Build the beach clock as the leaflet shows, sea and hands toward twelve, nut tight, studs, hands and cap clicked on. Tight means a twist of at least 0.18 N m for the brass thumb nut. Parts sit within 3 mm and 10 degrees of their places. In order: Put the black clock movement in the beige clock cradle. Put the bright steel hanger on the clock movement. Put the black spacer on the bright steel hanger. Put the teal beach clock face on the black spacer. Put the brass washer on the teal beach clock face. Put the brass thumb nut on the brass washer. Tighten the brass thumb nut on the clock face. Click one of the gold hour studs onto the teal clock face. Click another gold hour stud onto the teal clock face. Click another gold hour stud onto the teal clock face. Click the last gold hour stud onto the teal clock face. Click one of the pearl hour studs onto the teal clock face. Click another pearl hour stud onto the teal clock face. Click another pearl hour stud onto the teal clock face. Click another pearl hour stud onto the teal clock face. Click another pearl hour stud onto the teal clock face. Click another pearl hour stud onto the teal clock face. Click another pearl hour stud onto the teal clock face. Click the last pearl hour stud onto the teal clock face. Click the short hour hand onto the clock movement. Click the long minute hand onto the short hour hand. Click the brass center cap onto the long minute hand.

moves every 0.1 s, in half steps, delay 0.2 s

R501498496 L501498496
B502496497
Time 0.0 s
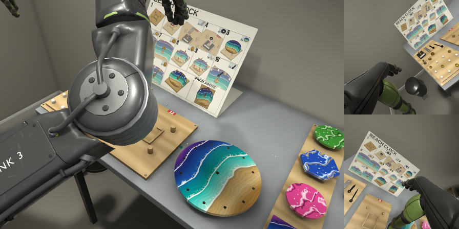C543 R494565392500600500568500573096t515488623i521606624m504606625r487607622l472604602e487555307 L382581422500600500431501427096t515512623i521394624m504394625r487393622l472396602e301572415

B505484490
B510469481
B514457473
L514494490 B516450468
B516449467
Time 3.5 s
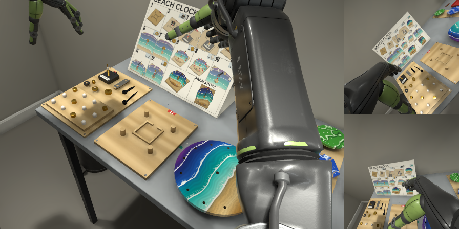C543 R513558373437557552571516569096t515488623i521606624m504606625r487607622l472604602e522559261 L432581402500600500421501439096t515512623i521394624m504394625r487393622l472396602e351572408

R495428493536512591500e508518465
R514424486533514597500e508516467
R532424481528514602500e507516471
R544428479523512605500e504514476
R554436481519508607500e503512484
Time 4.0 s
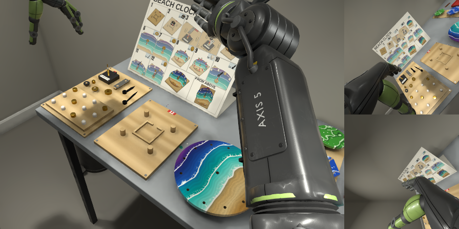C543 R512533372433468566547550572096t515488623i521606624m504606625r487607622l472604602e525564250 L432581402500600500421501439096t515512623i521394624m504394625r487393622l472396602e351572408

R562444482517506606500e502508490
R568458483515504608500e503508494
R572476483513502607500e503508494
R576492482512500609500
R576510484510500609500
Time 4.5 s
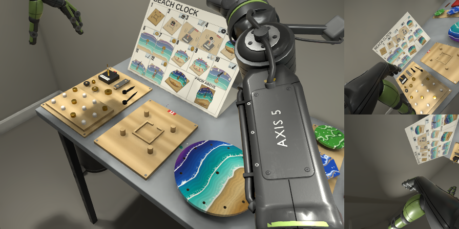C543 R533519367500420560490560580096t515488623i521606624m504606625r487607622l472604602e525566247 L432581402500600500421501439096t515512623i521394624m504394625r487393622l472396602e351572408

R571528485507502607500e501504496
R563544486505502606500
R553558488503502604500
R542568489501502602500
R530576489500504599500
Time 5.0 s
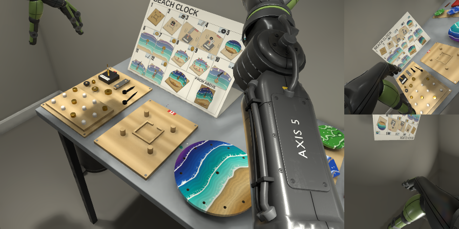C543 R554530364571456555447519583096t515488623i521606624m504606625r487607622l472604602e526567246 L432581402500600500421500439096t515512623i521394624m504394625r487393622l472396602e351572408

R518584487498506597500e503512496
R513594482496510599500
R515608470493518602500
R518618454489526602500
R518620442486532595500
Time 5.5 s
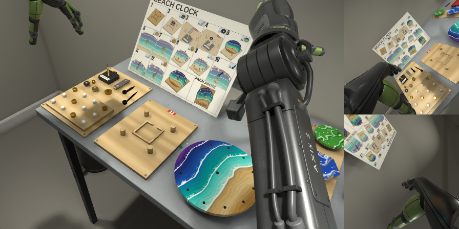C543 R561555361582527550456476586096t515488623i521606624m504606625r487607622l472604602e526569245 L432581402500600500421500439096t515512623i521394624m504394625r487393622l472396602e351572408

R514612438486536585500
R510600437486536575500
R504586438485534564500
R498572441485532556500
R493562446486530548500
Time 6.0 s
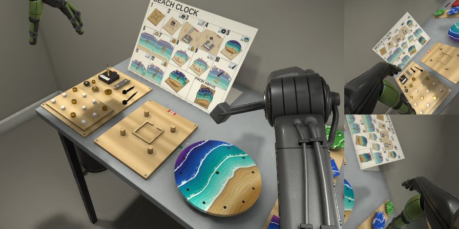C543 R563591343540590519514473595096t515488623i521606624m504606625r487607622l472604602e527576239 L432581402500600500421500439096t515512623i521394624m504394625r487393622l472396602e351572408

R489550454487526540500e501520492
R490540460489522533500
R491532466490518527500
R490522474492512521500
R493512483496508513500
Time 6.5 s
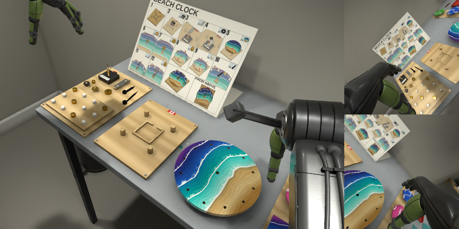C543 R560605330507600502543495590096t515488623i521606624m504606625r487607622l472604602e527580236 L432581402500600500421500439096t515512623i521394624m504394625r487393622l472396602e351572408

R496504489497506508500
hold
hold
R500498500
hold
hold
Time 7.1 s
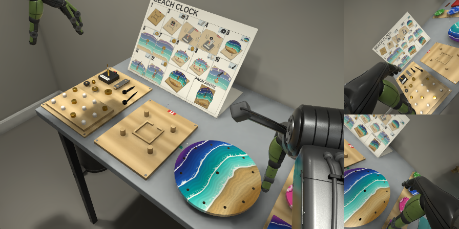C543 R559607328500600500547500588096t515488623i521606624m504606625r487607622l472604602e527580236 L432581402500600500421500439096t515512623i521394624m504394625r487393622l472396602e351572408

R498496498
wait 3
Lm500502500
Li498500500m500519499r500511501l500502501
Li496500500m500544485r500542494l502524507
Li495500500m501555462r502564467l506554496
Lm502542456r503552448l507561468
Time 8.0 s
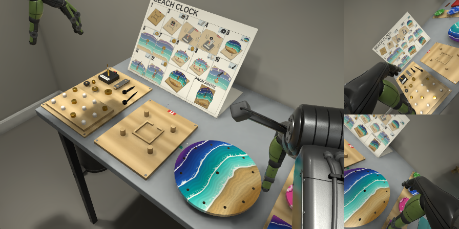C543 R559607328500600500547500588096t515488623i521606624m504606625r487607622l472604602e527580236 L432581402500600500421500439092t515512623i519394624m504416623r487409622l472402605e351572408

Li498500500m502518468r502524456l504538454
Lm501504487l502512463
Lm501501494r500500495l500500483
Lt500499500i500501500m500500496r500499495l501500494
L503498509500506500500t500488501i500511501
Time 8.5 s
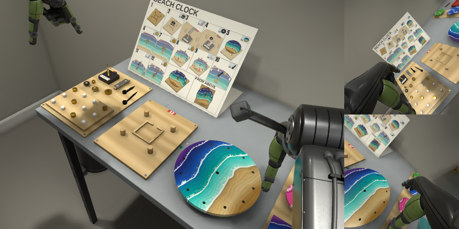C543 R559607327500600500547500588096t515488623i521606624m504606625r487607622l472604602e527580236 L432581402500600500421501439072t515512623i516395624m506456578r490461570l479461562e351572408

L508498526500516500500t500486501i500512501
L515500543500524500500t500486499i500515495
L521500556500532498500t500489493i500514488
L522500562500536498500t500487485i500514483
L522498564500538498500t501490485i501510488
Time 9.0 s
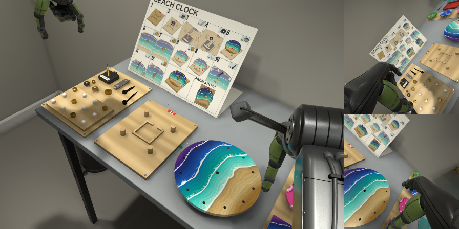C543 R559607327500600500547500588096t515488623i521606624m504606625r487607622l472604602e527580236 L435581411500600500411500454044t515495622i516415620m506456575r490460566l479461559e351574409

L522498562502538498500t501489489i501510494
L524498561502538498500t501489495i501510499
L524498561500538498500i501505500
L524498563500538498500t501492499i501505500
L522502560502536498500t500502499i501502499m500500499
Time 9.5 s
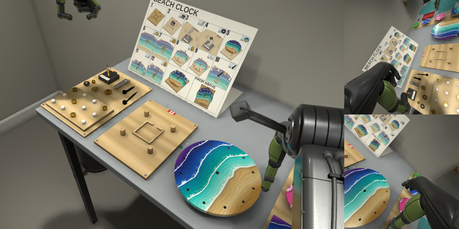C543 R558607328500600500547500588096t515488623i521606624m504606625r487607622l472604602e527580236 L442581429501600499401501488018t517477607i517431608m506456575r490460566l479461559e358574411

L521504556502536498500t500497498i501508496m500500497r500500497l500499498
L518510550502538498500t500499500i500502500m500501500r501500500l500499500e556486507
L515518543502538498500m500500501r500500501l500500501
L513526535502526500500i500500502r500500501
L510538526t501494498i501507498m500500498r500500498l500500499
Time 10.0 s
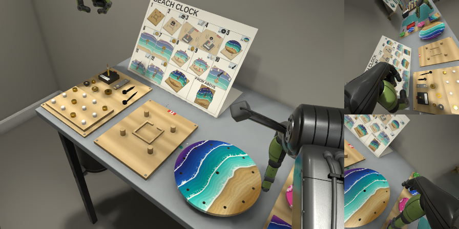C543 R559607328500600500547500588096t515488623i521606624m504606625r487607622l472604602e527580236 L448584445502600499403502524012t517473606i518435607m506457574r490460566l479461559e373571414

L505546517500502500500t500499500i499500500m500500501r499500500l501500500
L501548508m500500501r500500501l501500500
L500550502t500502501i499495501m500500501r500500501l500500501
L500550500
L498550498i500499500
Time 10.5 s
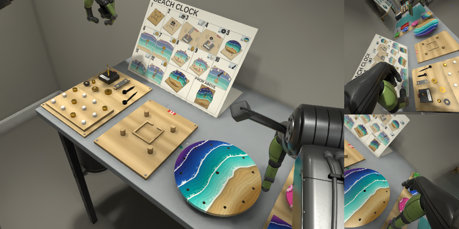C543 R558607328500600500547500588096t515488623i521606624m504606625r487607622l472604602e527580236 L450596449502600499404502529011t517472606i518435608m506457575r490460566l479461559e375576415

L498550498
L500552498
L498552498e488516500
L498550498e490512500
L498550498e488514498
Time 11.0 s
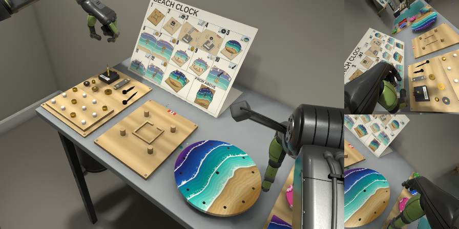C543 R559607328500600500547500588096t515488623i521606624m504606625r487607622l472604602e527580236 L450611449501600499404502528011t517472606i518434608m506457574r490460566l478461560e371582415

L498550498
L498552498
L498546498
L498538498
L500524498
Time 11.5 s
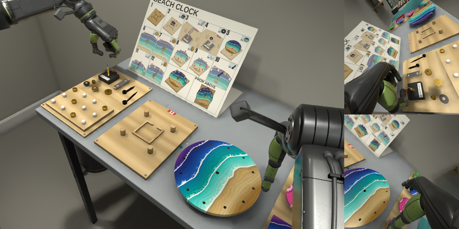C543 R558607328500600500547500588096t515488623i521606624m504606625r487607622l472604602e527580236 L450626449501600499404502529011t517472606i518434608m506457574r490460566l479461560e369586415

L498508498502500500500
hold
hold
hold
hold
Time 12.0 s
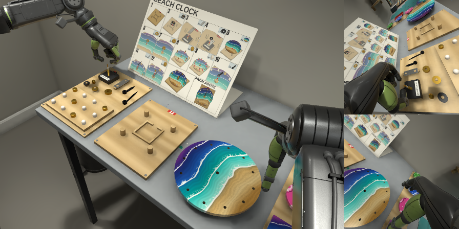C543 R559607328500600500547500588096t515488623i521606624m504606625r487607622l472604602e527580236 L450629450501600500404501528011t517472606i518434608m506457574r490460566l479461560e368587415

hold
L501494496
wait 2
L499500496
L499510496
L497524495
L497536495
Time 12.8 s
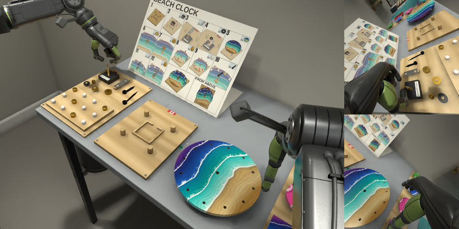C543 R559607328500600500547500588096t515488623i521606624m504606625r487607622l472604602e527580236 L450629449501600500404501529011t517472606i518434608m506457574r490460566l479461560e368587415

L498544498
L500540498
L500532498
L498522498
L498514498
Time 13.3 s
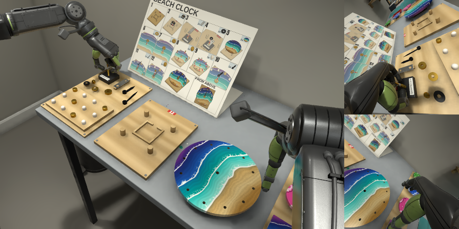C543 R558607328500600500547500588096t515488623i521606624m504606625r487607622l472604602e527580236 L450639449501600499404501528011t517472606i518434608m506457574r490460566l479461560e367590415

L498506498
hold
hold
L500498498
L502496500t500495501i500504501
Lt500495500
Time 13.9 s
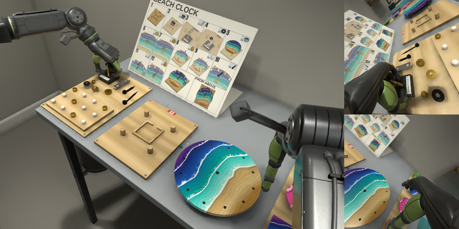C543 R558607328500600500547500588096t515488623i521606624m504606625r487607622l472604602e527580236 L450643449502600500404502528011t517472606i518434607m506457574r490460566l479461560e368592415

L500496498i500505500
Li501505500
Lt500499500i501505500
Lt500499500i501505500
Lt500497500i500505500
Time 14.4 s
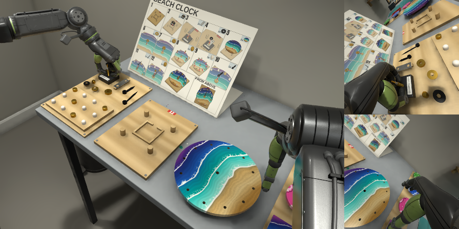C543 R559607328500600500547500588096t515488623i521606624m504606625r487607622l472604602e527580236 L450642449501600500404501529003t517467606i518440608m506457574r490460566l479461560e368592415

Lt500497500i500505500
Lt500497500i500505499
Lt500500499i500502499
Lt501497498i501504497m500500498r500500498l500500498
Lt501494496i501506495m500500497r500500497l501500497
L498494498t501493496i501506496m500500497r500500497
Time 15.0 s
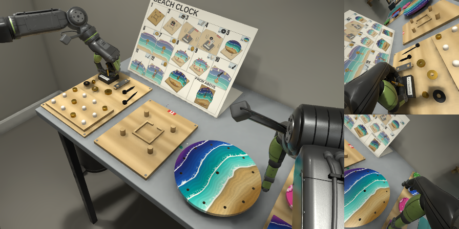C543 R559607328500600500547500588096t515488623i521606624m504606625r487607622l472604602e527580236 L450642449501600500404501528000t517465606i519446608m506457574r490460566l478461559e368592415

L498480498t501492496i502507496m500500497r500500497l501499497
L501464496t501493497m500500497r500500497e502482502
L511450484m500500497r500500497l500500498
L520444467500500498500m500500497r500500497l500500498
L534460443
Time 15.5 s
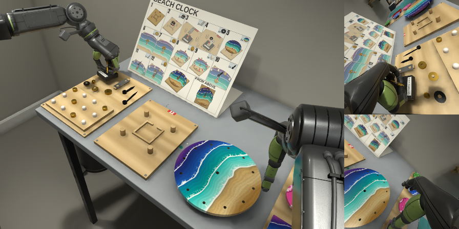C543 R558607328500600500547500588096t515488623i521606624m504606625r487607622l472604602e527580236 L451636448501600500404502528000t518464606i521446608m506457569r490460561l479460555e368589415

L543484426m500500497r500499497l500499498
L548496421498500498500
L550498419
L548498419m500499498r499499499l500499498
L548498419500500498500e523494506
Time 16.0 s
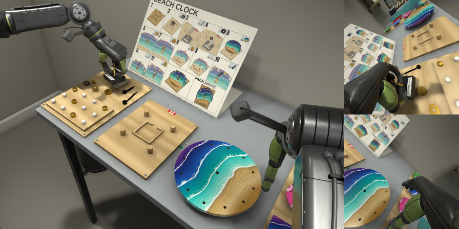C543 R559607328500600500547500588096t515488623i521606624m504606625r487607622l472604602e527580236 L461632431503600499404503528000t518464606i521446608m506457565r490459557l478459552e368588415

L548496419e528490503
L546496420m500499499r500499499e534490504
L546498420498500498500
L548496421
L548498419
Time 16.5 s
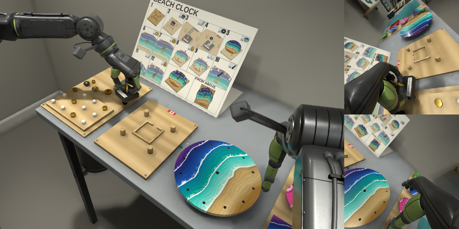C543 R559607327500600500547500588096t515488623i521606624m504606625r487607622l472604602e527580236 L476632407504600499404504528000t518464606i521446608m506455563r490458556l478458551e377586416

L548498419500500498500
L546498420e555488497
L543498426500500498500
L532504442
L521514459498500498500
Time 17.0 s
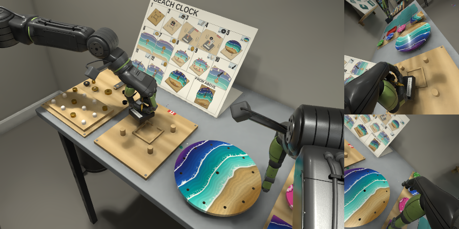C543 R559607327500600500547500588096t515488623i521606624m504606625r487607622l472604602e527580236 L489632386505600499404505528000t518464606i521446608m506455563r490458556l478458551e392584415

L510522479
L501524494
L498516500
Lt502493497i499508496r500499500
hold
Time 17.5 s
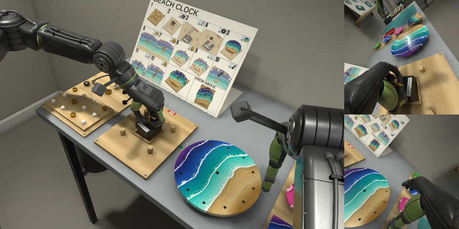C543 R559607327500600500547500588096t515488623i521606624m504606625r487607622l472604602e527580236 L492637381506600498404506528000t518464606i521446608m506455563r490458556l478458551e396586415

hold
hold
hold
L496498501
hold
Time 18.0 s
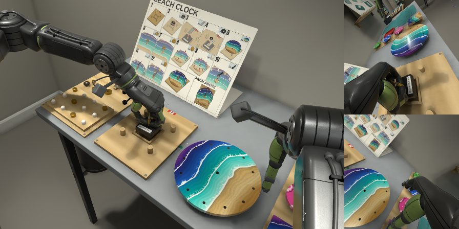C543 R559607327500600500547500588096t515488623i521606624m504606625r487607622l472604602e527580236 L492637381506600498404506528000t519464606i519447608m506455563r490457556l478458551e396586415

hold
L498498500
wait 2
L498498500507510495500
L496500499511518492500
L496504499509514493500
L496508499
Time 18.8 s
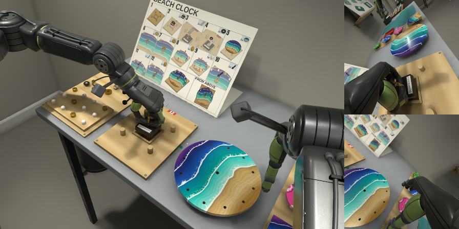C543 R559607327500600500547500588096t515488623i521606624m504606625r487607622l472604602e527580236 L492637381508600501406507533000t519464606i519447608m506455563r490457556l478458551e395587415

L498510500
L498510500
L498510498
L498510498
hold
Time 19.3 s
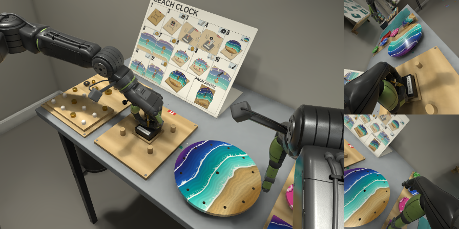C543 R559607327500600500547500588096t515488623i521606624m504606625r487607622l472604602e527580236 L492640381510599503408508537000t519464606i519447608m506455563r490457556l478458551e395589415

L498500500
hold
hold
Lt501496499i501504498
Lt499500500i500501500
Lt500502500i500498500
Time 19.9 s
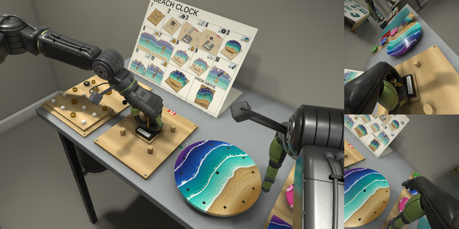C543 R559607327500600500547500588096t515488623i521606624m504606625r487607622l472604602e527580236 L492641381510599503408508537000t519464606i519447608m506455563r490457556l478458551e395589415

Lt500505501i499496500
Lt500507499i499488499m500500502r500501502l500501501
Lt500507500m500501507r500500504l501502505
Lt499504500i499493500m500502507r500501504l500501504
Lt499499500m500501508r500503504l501502504
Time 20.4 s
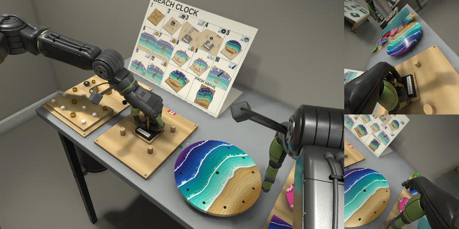C543 R559607327500600500547500588096t515488623i521606624m504606625r487607622l472604602e527580236 L492641381510599503408508537011t518472606i518436608m506455565r490458558l478460552e395589415

L498490500t499500500i499498500m500500505r500503504l500501504
L498474500m500500504r500501505l501501504
L495452503l500499503
L494430509r500500502l500500502e492464501
L483434530500504502500r500500501l500500501e484468501
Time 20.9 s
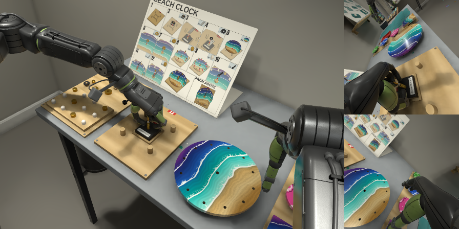C543 R559607327500600500547500588096t515488623i521606624m504606625r487607622l472604602e527580236 L492636382510599503408508537013t517473606i517433608m506457574r490460565l479461559e394587415

L468458560499508504500
L458482582497510504500
L455494590497512504500
L455498590499512504500
L455498588499512504500
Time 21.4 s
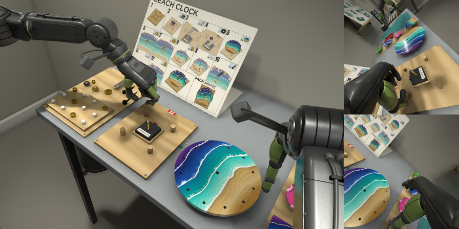C543 R559607327500600500547500588096t515488623i521606624m504606625r487607622l472604602e527580236 L483626398508600502410506544013t517473606i517433608m506457574r490460566l478461560e385585416

L455498588499512504500
Re500498502 L455498588499512504500e490500500
L453500588499512504500e496494499
L455498588499512504500
L458502580499510504500
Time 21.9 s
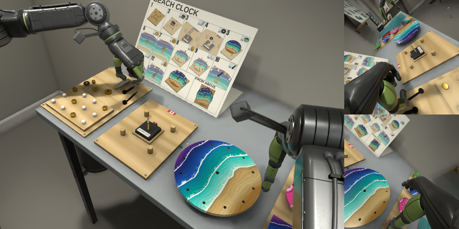C543 R559607327500600500547500588096t515488623i521606624m504606625r487607622l472604602e527580236 L471627423504600500416504554013t517473606i517433608m506457574r490460566l478461560e380586416

L465512567499510504500
L474524546501508504500
L486534524
L494538511
L497536504
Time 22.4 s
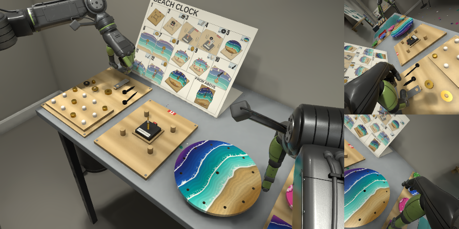C543 R559607328500600500547500588096t515488623i521606624m504606625r487607622l472604602e527580236 L463632439502600499420502560013t517473606i517433608m506457574r490460566l478461560e383589416

L498524498
L498510498
L498500498
hold
hold
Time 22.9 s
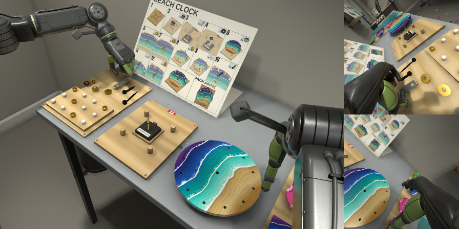C543 R559607328500600500547500588096t515488623i521606624m504606625r487607622l472604602e527580236 L463638439501600499420502560013t517473606i517433608m506457574r490460566l478461560e384591416

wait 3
L501496496
hold
hold
L498498498
L498500498
L498510500498500498500
L498520502497500495500
L498524502497500495500
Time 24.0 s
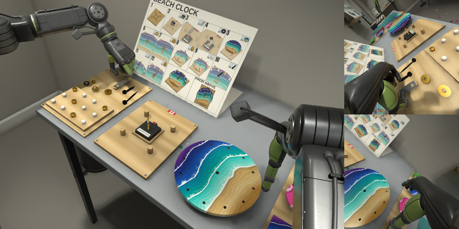C543 R559607328500600500547500588096t515488623i521606624m504606625r487607622l472604602e527580236 L463638439502600499420502560013t517473606i517433608m506457574r490460566l478461560e383592416

L500524500497500495500
L500522498
L498516498
L498508498
hold
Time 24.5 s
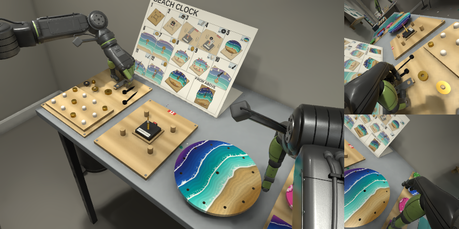C543 R559607328500600500547500588096t515488623i521606624m504606625r487607622l472604602e527580236 L463645440505600496420506560013t517473606i517433608m506457574r490460566l478461560e384595416

hold
Lt500495500i500505500
hold
Li500505500
Lt500499500i500503500
Lt500501499i500502498m500500499r500500499l501500499
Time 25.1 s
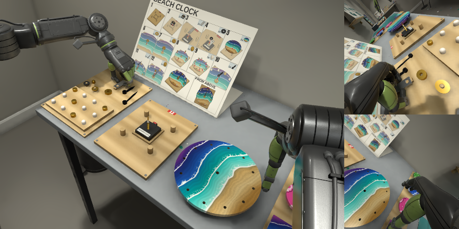C543 R559607328500600500547500588096t515488623i521606624m504606625r487607622l472604602e527580236 L463646440505600496420506560008t517469606i518436608m506457574r490460566l478461560e383595416

Lt501500499i501503498m500500497r500500497l501500497
L498496498e502492500
L500482498t500497499i500503499m500500497r500500497l501500497
L500462498t500497499m500500497r500500497l500500497
L498436498i500503500m500500497
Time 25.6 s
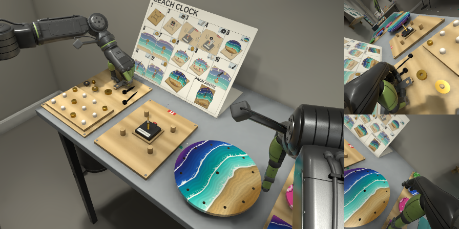C543 R559607328500600500547500588096t515488623i521606624m504606625r487607622l472604602e527579236 L463645440505600497420506560007t518470606i518438607m506457571r490460563l479461557e383594416

L501416496m500500497r500499497l500499498
L512416476m500500497
L526430452i501504498l500499499
Re500500500 L538458429500500502500e506480499
L547484414502500502500t500498499m500499499r499499499l500499499e510486500
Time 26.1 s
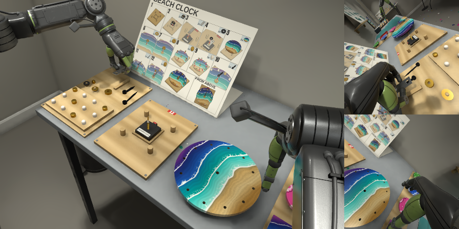C543 R558607328500600500547500588096t515488623i521606624m504606625r487607622l472604602e527579236 L465627436505600497420506560006t518469606i518438608m507457567r490459559l479460554e383588416

L550498409e516496501
Re502508502 L550500409e525496496
L550498409500500500500
L548496409502500502500
L550494409
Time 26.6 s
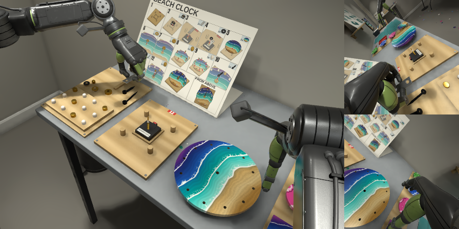C543 R559608327500600500547500588096t515488623i521606624m504606625r487607622l472604602e527580236 L478624413503600498420504560007t518469606i518438608m507456565r490458558l478459553e388585416

L549498411
L547498414500500500500e550486490
L539500423
L525506449500500500500
L510514475
